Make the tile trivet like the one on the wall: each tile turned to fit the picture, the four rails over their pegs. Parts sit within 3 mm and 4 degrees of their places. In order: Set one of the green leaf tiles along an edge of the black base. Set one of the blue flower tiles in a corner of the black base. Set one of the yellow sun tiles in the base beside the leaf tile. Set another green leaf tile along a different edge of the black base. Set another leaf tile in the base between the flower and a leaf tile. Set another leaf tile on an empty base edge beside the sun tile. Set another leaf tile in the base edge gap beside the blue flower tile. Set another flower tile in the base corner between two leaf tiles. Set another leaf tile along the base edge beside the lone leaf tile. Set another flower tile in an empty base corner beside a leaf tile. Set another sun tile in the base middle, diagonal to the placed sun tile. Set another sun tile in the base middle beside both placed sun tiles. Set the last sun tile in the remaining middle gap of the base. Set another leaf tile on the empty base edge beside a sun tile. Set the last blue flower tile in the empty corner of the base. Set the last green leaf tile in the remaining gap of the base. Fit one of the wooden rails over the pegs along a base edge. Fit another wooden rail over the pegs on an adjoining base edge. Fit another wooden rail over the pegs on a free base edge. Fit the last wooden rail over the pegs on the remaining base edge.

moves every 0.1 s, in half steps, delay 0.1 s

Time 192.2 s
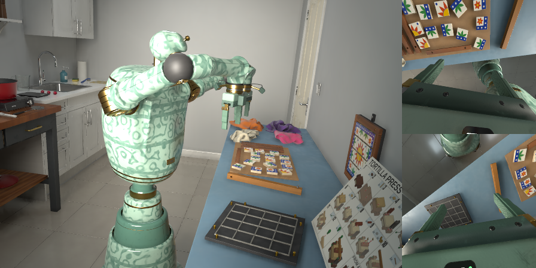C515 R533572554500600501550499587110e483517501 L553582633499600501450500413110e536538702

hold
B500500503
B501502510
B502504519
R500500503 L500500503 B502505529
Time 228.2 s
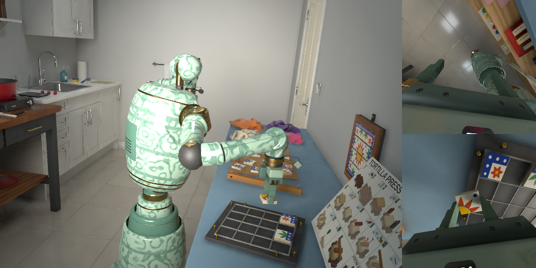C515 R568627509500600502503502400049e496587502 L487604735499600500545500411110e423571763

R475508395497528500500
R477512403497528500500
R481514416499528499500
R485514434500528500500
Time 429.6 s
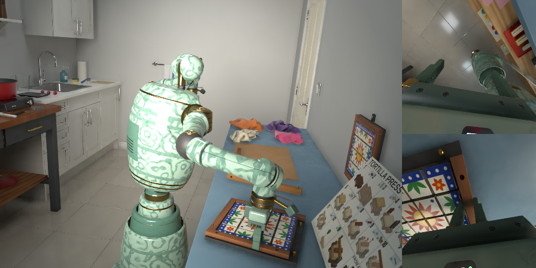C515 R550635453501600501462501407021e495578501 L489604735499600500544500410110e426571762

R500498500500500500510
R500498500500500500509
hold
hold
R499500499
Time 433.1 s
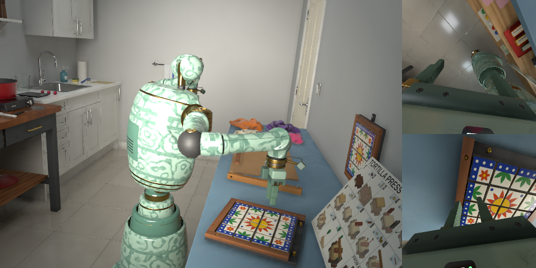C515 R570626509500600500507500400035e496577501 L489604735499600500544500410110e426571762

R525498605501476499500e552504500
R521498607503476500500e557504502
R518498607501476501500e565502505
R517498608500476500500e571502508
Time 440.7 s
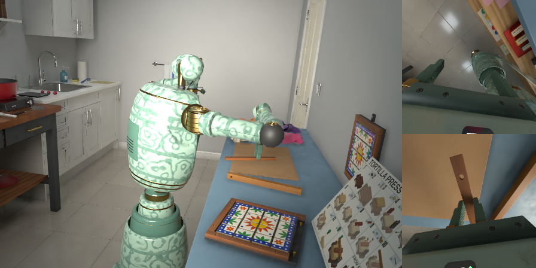C515 R574623610500600501515501401021e568575537 L489604735499600500544500410110e426571762

R508500435500536500500
R509500434499536499500
R509498434497536500500
R508498432499536501500
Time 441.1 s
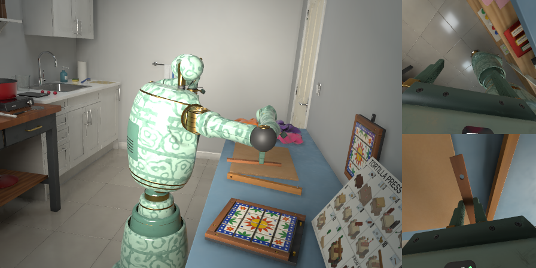C515 R576623593501600501484501401021e556575522 L489604735499600500544500410110e426571762

R506500434500536500500
R506500434500538500500
R505498435500536500500
R506498437500536500500
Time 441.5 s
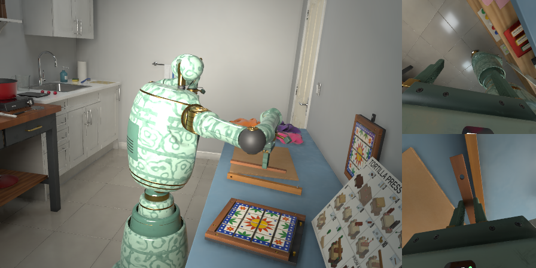C515 R578623578500600501456501410021e543575512 L489604735499600500544500410110e426571762

R505500435500536500500
R503500434499536501500
R503498434497536500500
R503498434499538499500e451502480
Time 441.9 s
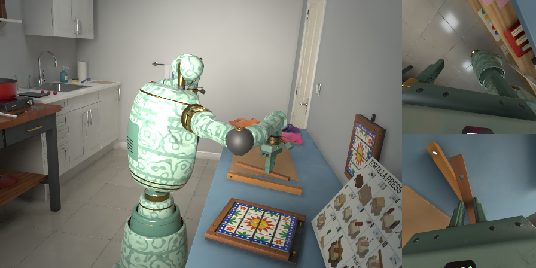C515 R579623566500600501436501423021e535574508 L489604735499600500544500410110e426571762

R502500435500538500500e454506483
R502500435500536500500
R502498435500536500500
R501498434500538500500
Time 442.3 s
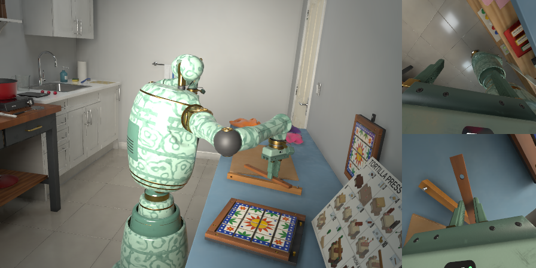C515 R580623551500600501417501444021e524574504 L489604735499600500544500410110e426571762

R501498434499536501500
R501500434499536501500
R499500432499538499500e468506495
R498500433499538499500
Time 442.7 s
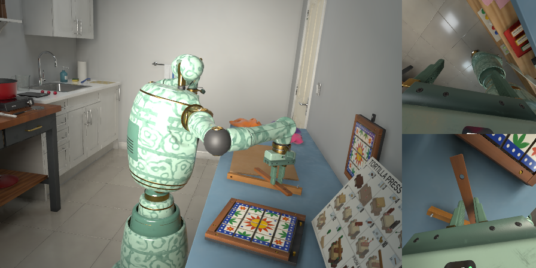C515 R581623537500600501405500470021e516574502 L489604735499600500544500410110e426571762

R498498433500536500500
R498498433500536500500
R496500435500536500500
R496500435500536500500
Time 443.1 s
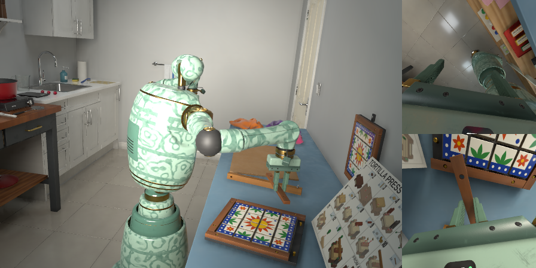C515 R580623522501600501400501498021e510574501 L489604735499600500544500410110e426571762

R496498435500536500500e484506498
R495498433497536500500
R495500433497534500500
R493500435500524500500
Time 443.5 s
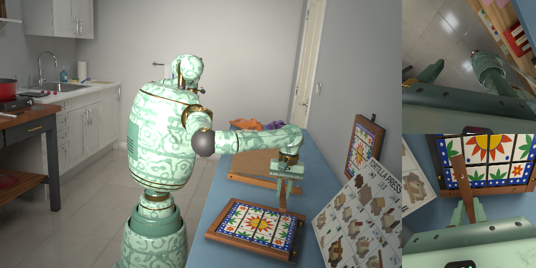C515 R580623507501600501403500526021e507575501 L489604735499600500545500410110e426570762

R493498435500514500500
R493498435
R493498435e503500500
R492500433
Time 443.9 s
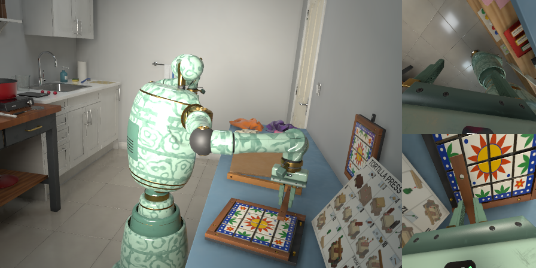C515 R578623491501600501407500538021e506574501 L489604735499600500544500410110e426571762

R492500433
R492502433
R491506437
R490510443
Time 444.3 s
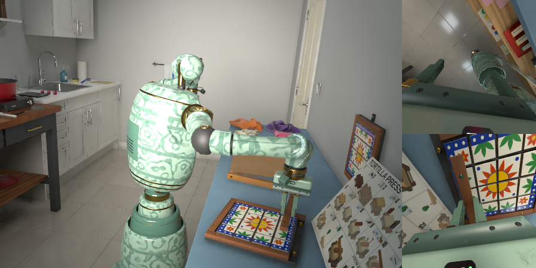C515 R576624476501600501407500538021e508573501 L489604735499600500544500410110e426571762

R493510452
R495506472
hold
hold
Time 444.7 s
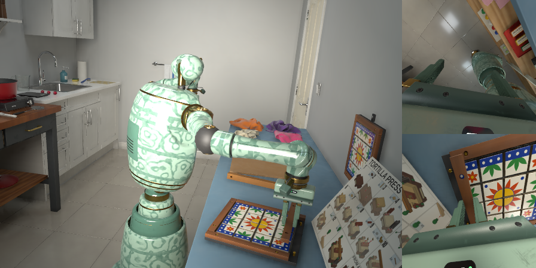C515 R575625468501600501407501537021e510572501 L489604735499600500544500410110e426571762

R500498500500502500500
R500500500
hold
R499500499
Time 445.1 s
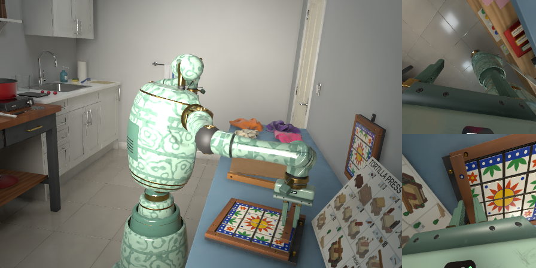C515 R575625468501600501408501538021e510573501 L489604735499600500544500410110e426571762

R496504487
R496508479
R498508480
R499504487
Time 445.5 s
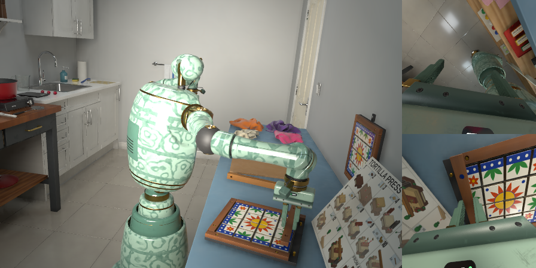C515 R575627465501600501408500538021e512573501 L489604735499600500544500410110e426571762

R497500494
hold
hold
hold
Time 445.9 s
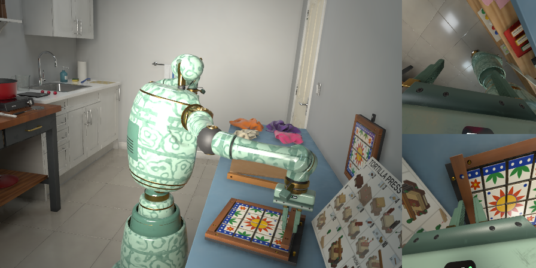C515 R575627464501600501408501538021e512573501 L489604735499600500544500410110e426571762

R500500500
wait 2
R526512492
R547526486
R537532490
R510528496
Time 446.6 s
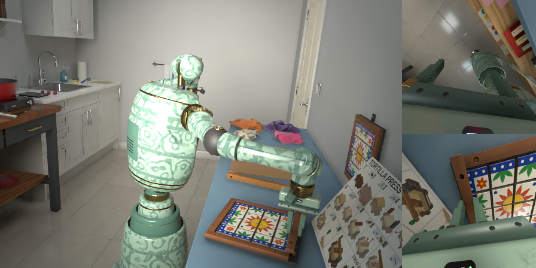C515 R580630462501600501408500538021e519574503 L489604735499600500545500410110e426571762

R497518500e497514500
R497510500
R501508499
hold
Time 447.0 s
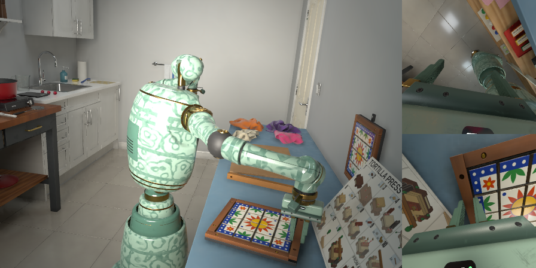C515 R581635462501600501408501538021e521576503 L489604735499600500544500410110e426571762

hold
R500498500499500501510
R500498500499500501509
hold
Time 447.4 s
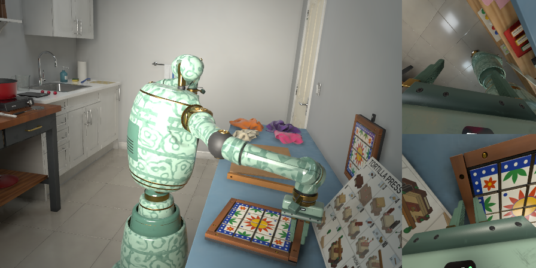C515 R581635462501600500408500538023e521576503 L489604735499600500544500410110e426571762

R499500499
hold
hold
hold
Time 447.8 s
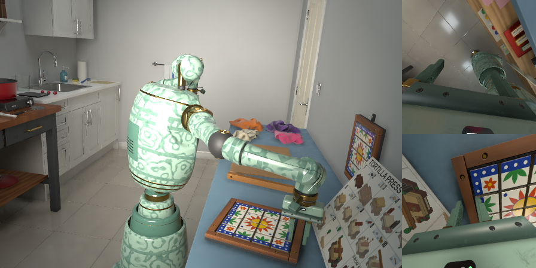C515 R581635462500600500408500538030e521576503 L489604735499600500544500410110e426571762

R499490501
R494484503
R484488507
R476496509
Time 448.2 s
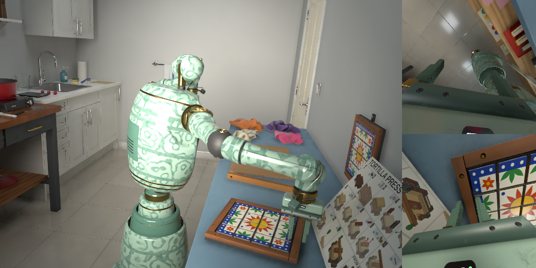C515 R580633462500600500407500538030e520576503 L489604735499600500544500410110e426571762

R477506508
R486512505
R494514503
R500510500
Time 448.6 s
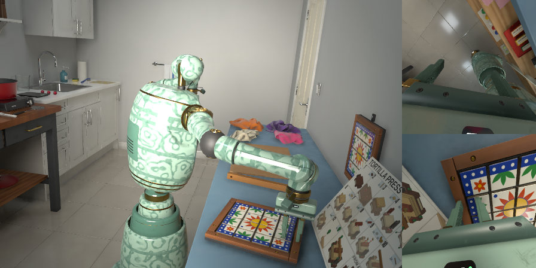C515 R576635464500600500408500538030e514576502 L489604735499600500544500410110e426571762

R500506500
hold
hold
R500494500
R499478501500500500540
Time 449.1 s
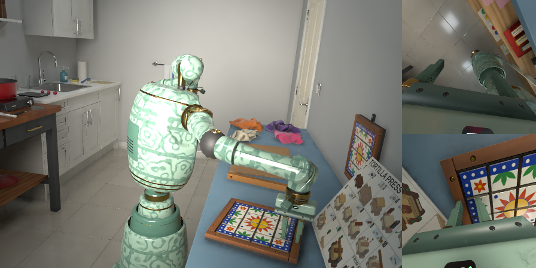C515 R577635464500600500408500538030e514576502 L489604735499600500544500410110e426571762

R496448507500500500540
R488426517500500500540e479478498
R479424531500500500540
R473432542500500500538
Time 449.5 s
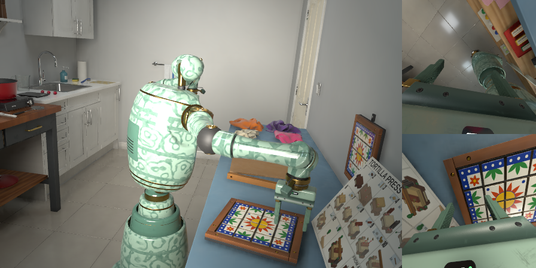C515 R575623467501600500408501538087e512573501 L489604735499600500544500410110e426571762

R470442547
R469452549
R473462542
R479468533
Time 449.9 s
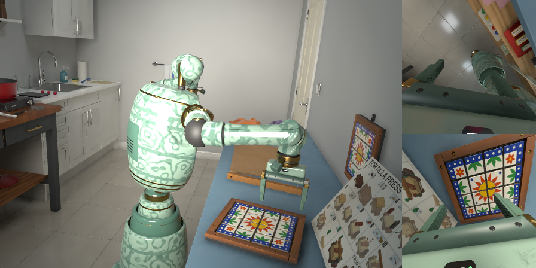C515 R568611476501600499407501538110e501567501 L489604735499600500544500410110e426571762

R487480521
R491488511
R496494507
Re499508499
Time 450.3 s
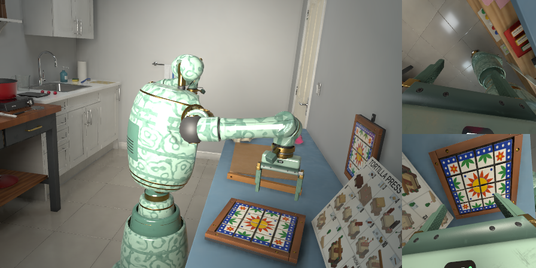C515 R566607480500600500407500538110e497565502 L489604735499600500544500410110e426571762

hold
hold
hold
hold
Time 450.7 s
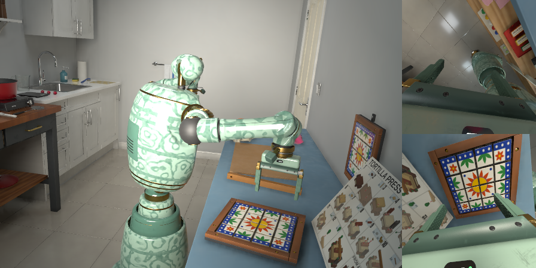C515 R566607481500600500407500538110e497566502 L489604735499600500544500410110e426571762

hold
hold
hold
hold
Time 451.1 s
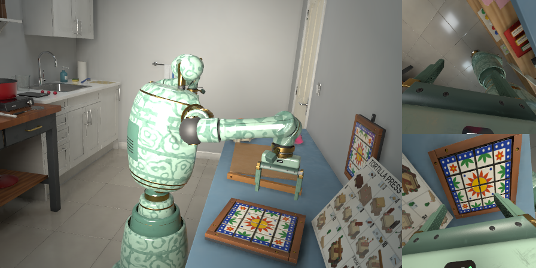C515 R566607481500600500407500538110e497566502 L489604735499600500544500410110e426571762

hold
hold
hold
hold
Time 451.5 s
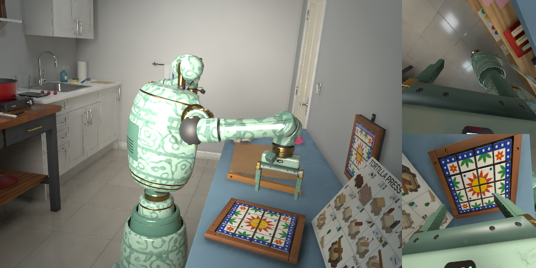C515 R566607481500600500407500538110e497566502 L489604735499600500544500410110e426571762

done
